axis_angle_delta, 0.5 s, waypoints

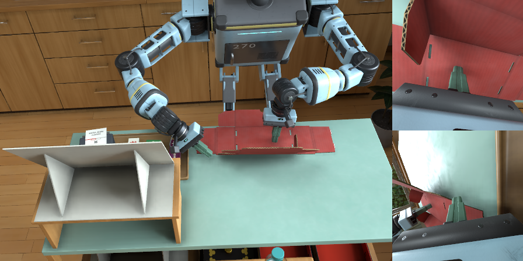R 590 -223 25, 16 69 -71, 4 -72 -69, 0. L 528 25 16, 13 -11 -99, -6 -99 11, 0. Base. Camera 1599 -212 1184, -70 -3 -72, 1 100 -6

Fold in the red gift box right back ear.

right position: 2.9 4.9 -0.2; rotation: -0.03 -0.80 -0.59 3.5; gripper: 0.0
left position: 0.1 0.1 -1.3; rotation: 0.06 0.94 -0.33 0.2; gripper: 0.0
base: 0.0 0.0 0.0
